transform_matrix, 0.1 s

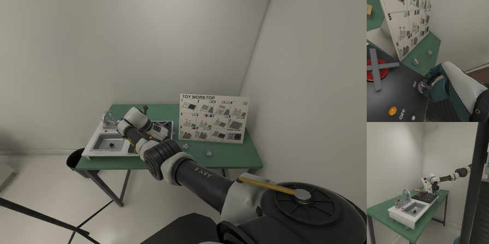R 548 -189 921, 0 1 -100, -55 -84 -1, 7, tips 15 34 124, 24 56 125, 6 56 124, -10 42 56, -22 42 51. Base. Head -30 44. Camera 62 -43 1552, 62 -36 -70, -50 -87 0
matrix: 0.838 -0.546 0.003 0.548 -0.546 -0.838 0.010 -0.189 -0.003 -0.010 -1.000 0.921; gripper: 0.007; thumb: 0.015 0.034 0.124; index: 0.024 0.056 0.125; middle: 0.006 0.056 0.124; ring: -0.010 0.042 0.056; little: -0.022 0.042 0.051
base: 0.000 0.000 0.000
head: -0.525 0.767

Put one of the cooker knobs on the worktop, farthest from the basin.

matrix: 0.839 -0.545 -0.002 0.547 -0.544 -0.839 0.013 -0.189 -0.009 -0.010 -1.000 0.920; gripper: 0.000; thumb: 0.015 0.035 0.124; index: 0.024 0.055 0.125; middle: 0.006 0.055 0.124; ring: -0.011 0.041 0.057; little: -0.021 0.041 0.051
head: -0.523 0.767
